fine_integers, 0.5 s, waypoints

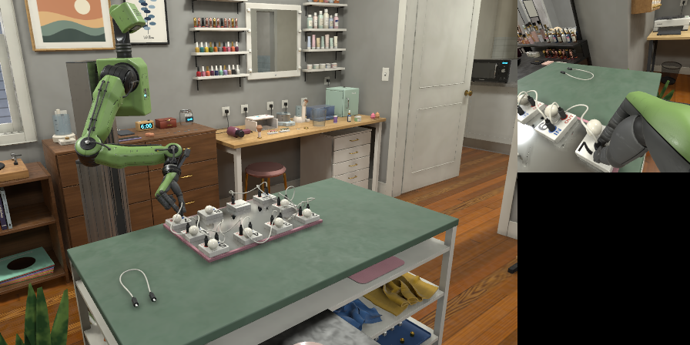R 366 -532 895, 53 -34 -78, -64 -77 -9, 1, tips 14 34 126, 16 55 126, 7 45 63, -10 43 56. Base. Camera 688 -1805 1415, -4 96 -29, 100 4 -2
36575,-53206,89504,26521,-10071,9778,73,1357,3422,12561,1608,5455,12628,657,4533,6313,-1016,4267,5596,0,0,0

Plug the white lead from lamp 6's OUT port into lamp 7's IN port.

36561,-53359,89017,26645,-9990,9686,0,1757,5722,11761,1908,4055,12128,657,4535,6302,-1015,4273,5655,3,0,-4
